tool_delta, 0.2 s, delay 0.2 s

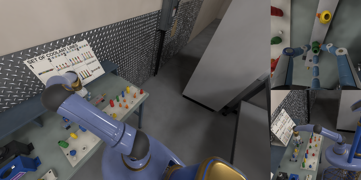R -395 647 470, 0 100 -1, -58 1 81, 33, tips 0 -25 146, 22 12 147, -21 12 146. Base. Camera 730, 0 74 67, 100 0 0

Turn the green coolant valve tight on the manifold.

R500500503500500412498t500502500i498499500m501499500 B500500500
